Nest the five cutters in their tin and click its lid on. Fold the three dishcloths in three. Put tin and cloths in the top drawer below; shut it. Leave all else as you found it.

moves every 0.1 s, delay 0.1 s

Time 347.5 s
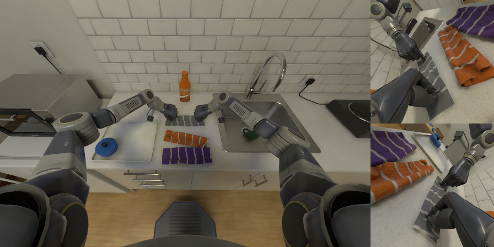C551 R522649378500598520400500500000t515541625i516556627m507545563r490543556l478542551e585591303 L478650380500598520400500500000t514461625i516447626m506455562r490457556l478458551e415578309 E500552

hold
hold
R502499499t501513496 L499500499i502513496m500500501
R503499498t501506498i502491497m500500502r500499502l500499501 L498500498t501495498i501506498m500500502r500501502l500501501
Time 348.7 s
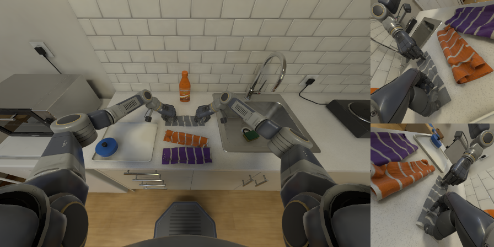C551 R525650377500598520400500500022t515521624i516573626m507544572r490540566l479539559e587590303 L476650379500598520400500500022t515479624i515427626m506457572r490459565l479461559e413579308 E500552

R503500497 L497499498
R503499498 L497499498
R503499498 L497499498
R503499498 L497499498
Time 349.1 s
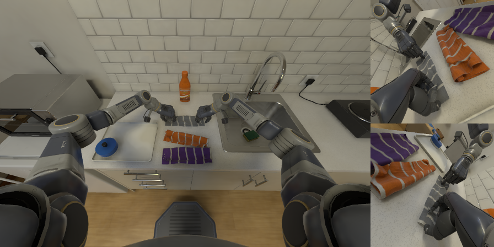C551 R526650377500598520400500500022t515521624i516573626m507544574r490540566l478539559e587591302 L474650379500598520400500500022t515479624i515427626m506457574r490460566l479461560e412579307 E500552

L498499498
hold
hold
R501495497 L499495497
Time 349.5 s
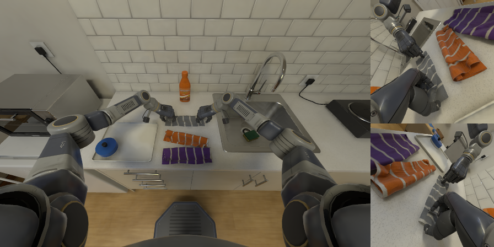C551 R527650377500598520400500500022t515521624i516573626m507544574r490540566l478539559e588591302 L474650379500598520400500500022t515479624i515427626m506457574r490460566l479461560e411579307 E500552

R503490496 L498490495
R504484493 L496484492
R504479489 L496479489
R504477488 L496477486e487487496
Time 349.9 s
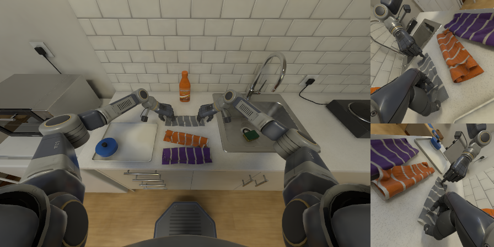C551 R528645375500598520400500500022t515521624i516573626m507544574r490540566l478539559e590590300 L472645376500598520400500500022t515479624i515427626m506457574r490460566l479461560e408577305 E500552

R503478487 L496478484e487485496
R503480485e512492495 L496480483
R503481484e513493493 L496482482
R504483481e513496491 L496484481
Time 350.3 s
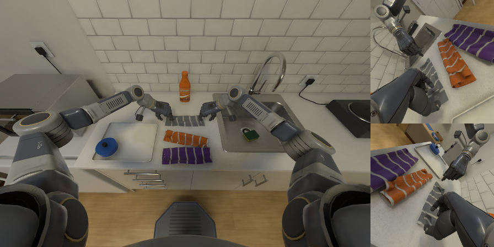C551 R530635369500598520400500500022t515521624i516573626m507544574r490540566l478539559e597587298 L471636370500598520400500500022t515479624i515427626m506457574r490460566l479461560e401570302 E500552

R504485479e513497489 L497485479
R504486479e512498489 L496485478
R503487479e511497490 L496486478
R502490483 L497489483
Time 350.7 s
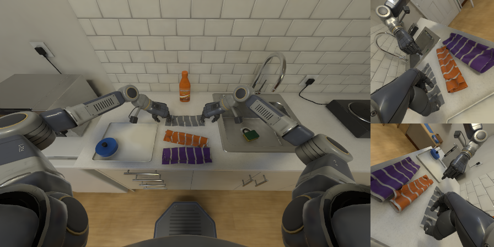C551 R532629360500598520400500501022t515521624i516573626m507544574r490540566l478539559e603585293 L469629361500598520400500500022t515479624i515427626m506457574r490460566l479461560e394565297 E500552

R502493489 L498493489
R501497495 L499497495
hold
hold
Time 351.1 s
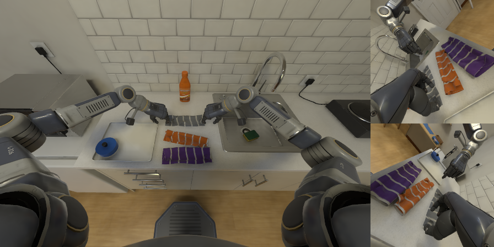C551 R532627357500598520400500500022t515521624i516573626m507544574r490540566l478539559e606585290 L468627357500598520400500500022t515479624i515427626m506457574r490460566l479461560e391563294 E500552

hold
R500499498 B499501500
B492507500
L500499498 B480516500
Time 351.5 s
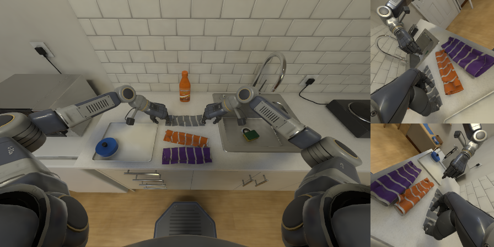C551 R532627356500598520400500500022t515521624i516573626m507544574r490540566l478539559e606585290 L468627357500598520400500500022t515479624i515427626m506457574r490460566l479461560e390563294 E500552

B470523500
B466527500
B468525500
B478517500
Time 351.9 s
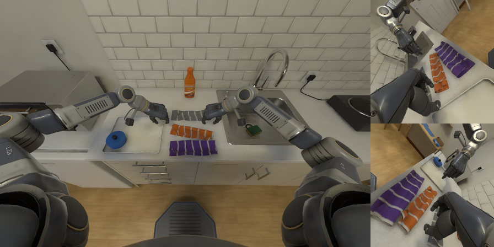C551 R532626356500598520400500500022t515521624i516573626m507544574r490540566l478539559e608585292 L468626356500598520400500500022t515479624i515427626m506457574r490460566l479461560e392563296 E500552

hold
hold
hold
hold
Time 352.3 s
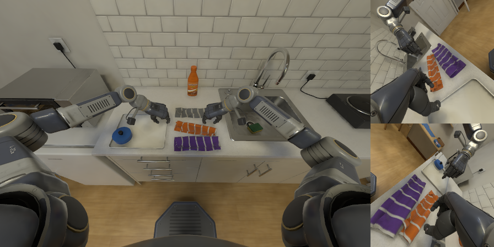C551 R533627357500598520400500500022t515521624i516573626m507544574r490540566l478539559e606585290 L469627358500598520400500500022t515479624i515427626m506457574r490460566l479461560e391564295 E500552

hold
hold
hold
hold
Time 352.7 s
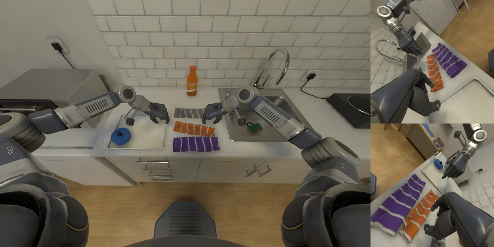C551 R532626356500598520400500500022t515521624i516573626m507544574r490540566l478539559e606585290 L468626357500598520400500500022t515479624i515427626m506457574r490460566l479461560e391563294 E500552

hold
hold
hold
Lt500504501i500494501m500500506
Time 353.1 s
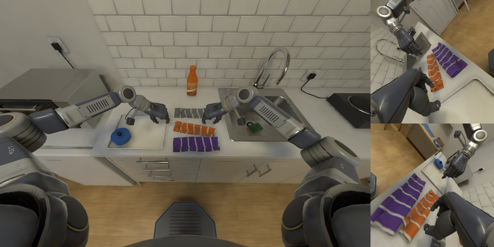C551 R532627357500598519400500500022t515521624i516573626m507544574r490540566l478539559e605585289 L468627357500598520400500500022t515479624i515427626m506457574r490460566l479461560e390563293 E500552

Lt500515502i501486502m499494525
Lt500525500i504477500m498470544
Lt500527498i507475498m498450542
Lt500519497m501445524
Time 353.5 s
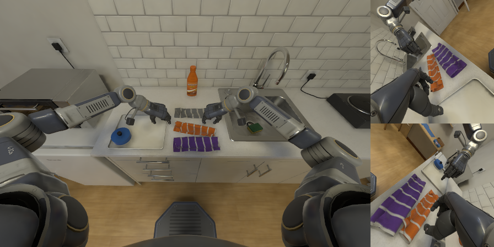C551 R532626357500598520400500500022t515521624i516573626m507544574r490540566l478539559e606585290 L468627357500598520400500500047t515493626i517412627m505450601r490460566l479461560e391563294 E500552

Li504490498m502468506
Lm502484500
Li501499500
hold
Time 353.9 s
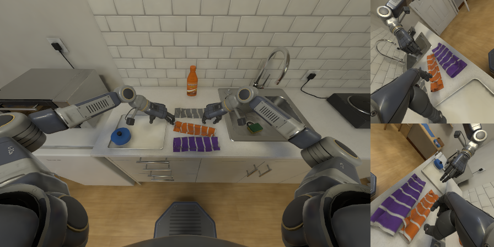C551 R532627357500598520400500500022t515521624i516573626m507544574r490540566l478539559e606585290 L468627357500598520400500500096t515512623i523395624m506397625r490460566l479461560e391563294 E500552

Le501517498
Le503533496
Le505537495
Le507534495
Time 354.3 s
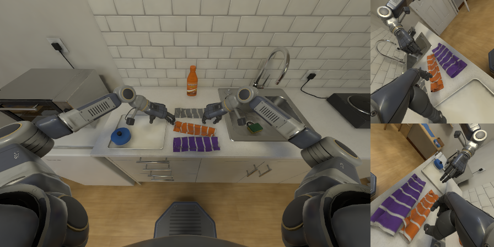C551 R532627357500598520400500500022t515521624i516573626m507544574r490540566l478539559e606585290 L468627357500598520400500500096t515512623i523394624m506394625r490460566l479461560e391570293 E500552

Le511535496
Le514535496
Le516533496
Le518531497
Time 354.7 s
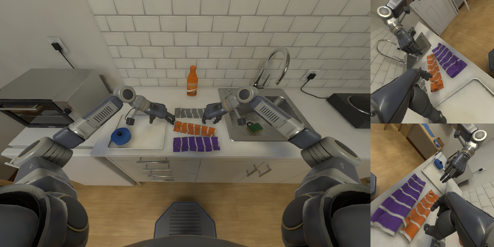C551 R532627357500598520400500500022t515521624i516573626m507544574r490540566l478539559e606585290 L468627357500598520400500500096t515512623i523394624m506394625r490460566l479461560e395586290 E500552

Le521530498
Le522527498
Le523525498
Le525523499
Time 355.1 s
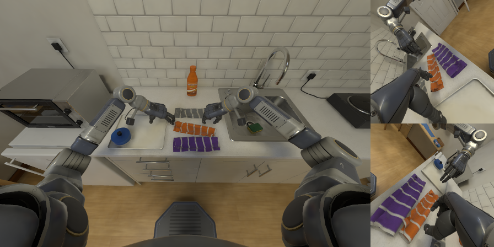C551 R532627357500598520400500500022t515521624i516573626m507544574r490540566l478539559e606585290 L468627357500598520400500500096t515512623i523394624m506394625r490460566l479461560e404600288 E500552

L500499497501499500500t500494501i500509501m500506500e522520497
L498500492501497499500t500489501i500514501m500512500e514517491
L496500486502493498500t500485501i500513500m500512500e507518482
L494499478504488497500t500487500i500511500m500512500
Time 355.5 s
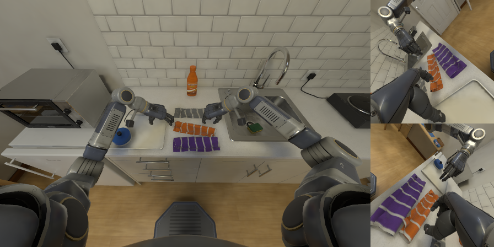C551 R532627357500598520400500500022t515521624i516573626m507544574r490540566l478539559e606585290 L467627355500598521400501496084t515503624i523406626m506403625r490460566l479461560e412609285 E500552

L493499472504486496500t500488500i500512500m500512500
L492500470504485495500t500487500i500512500m500512500
L492500471505485495500t500487500i500511500m500512500
L493500472505485495500i500505500m500505500
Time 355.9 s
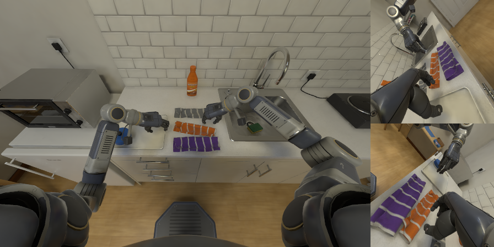C551 R532626357500598520400500500022t515521624i516573626m507544574r490540566l478539559e606585290 L464627344502596528404509475053t515487624i523421625m506418625r490460566l479461560e416621269 E500552

L493500472504485495500t500498500i500503500m500505500
L493500471504485496500t500502500m500501500
L493500472504485495500t500495499i500504499m500505499r500500499l500499499
L494502474505486495500t500499500i500501500m500501500r499500500l500499500
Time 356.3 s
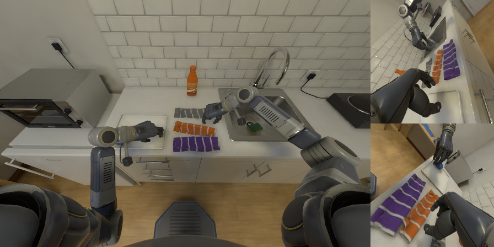C551 R532627357500598520400500500022t515521624i516573626m507544574r490540566l478539559e606585290 L461627332502593536413519454044t515483624i523425625m506423625r490460566l479461560e434630248 E500552

L494505476506487494500m500501500r499500500e583490466
L495510479507488493500t500501500r500500501e579479471
L495514481508490493500l501501500e572471476
L494516483509490493500
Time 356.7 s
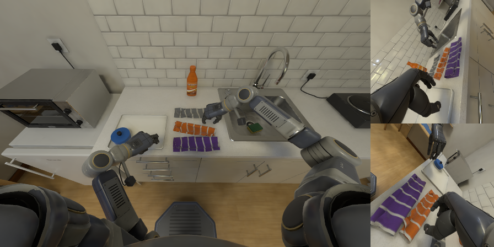C551 R532626357500598520400500500022t515521624i516573626m507544574r490540566l478539559e605585290 L458629323503589546427533441041t515481624i523426625m506425625r490460566l478460560e471626232 E500552

L494517484510490492500
L494518484510490492500r500500499
L494518484510490492500
L494517484510490492500
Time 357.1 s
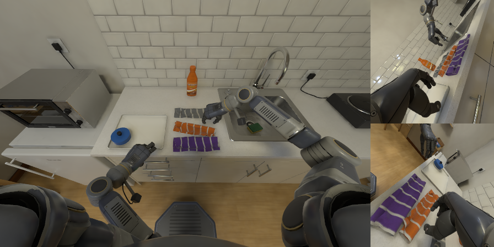C551 R532627357500598520400500500022t515521624i516573626m507544574r490540566l478539559e605585290 L456637316505580560442551437040t515481624i523426625m506425625r490460566l479461560e494612226 E500552

L494517484510490492500e518484507
L495517484510491491500e513489510
L495517485511491491500
L494517485511490492500
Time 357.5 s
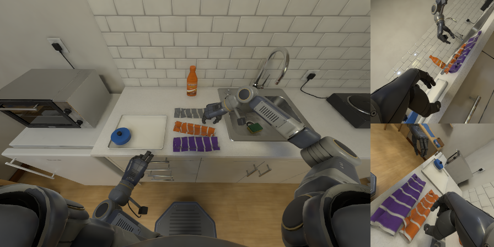C551 R532627357500598520400500500022t515521624i516573626m507544574r490540566l478539559e605585290 L454644310505569572459568439040t515481624i523426625m506425625r490460566l479461560e502605228 E500552

L495518486510490492500
L496521489510491491500
L496525494509492491500
L497532502508493491500
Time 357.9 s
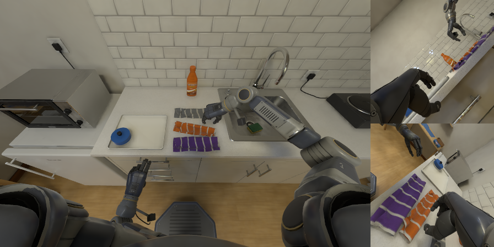C551 R532627357500598520400500500022t515521624i516573626m507544574r490540566l478539559e605585290 L452651305502557582476580445040t515481624i523426625m506425625r490460566l479461560e503605232 E500552

L497537508508494491500
L498540512508495491500
L499539512506496492500
L500530509504497494500
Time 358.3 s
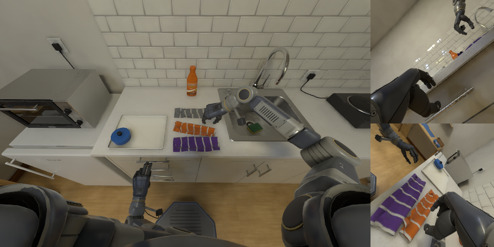C551 R532627357500598520400500500022t515521624i516573626m507544574r490540566l478539559e605585290 L451669309501544590494590456040t515481624i523426625m506425625r490460566l479461560e495614237 E500552

L501519506503498496500
L501508502501499498500
L500502499
hold
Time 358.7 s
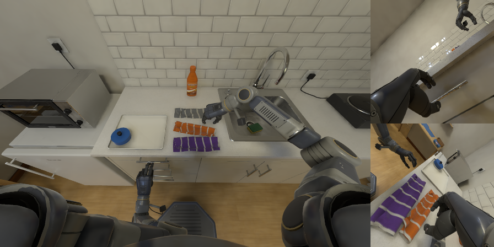C551 R532627357500598520400500500022t515521624i516573626m507544574r490540566l478539559e605585290 L451676312500541591500591459040t515481624i523426625m506425625r490460566l479461560e488619240 E500552

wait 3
L499500500
hold
hold
L499502502t500499500i500502500m500502500
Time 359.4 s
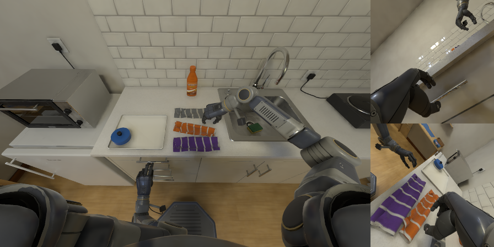C551 R532627357500598520400500500022t515521624i516573626m507544574r490540566l478539559e605585290 L451676312500541591500591459040t515481624i523426625m506425625r490460566l479461560e488619240 E500552

L499504506t500498500i500501500m500501500
L499505511t501491499i500504499m500504499r500500498l500499499
L499507515t500499500i500501500m500501500r500500501l500499500
L498508517t500493499i500505499m500504499r500500499l500500499
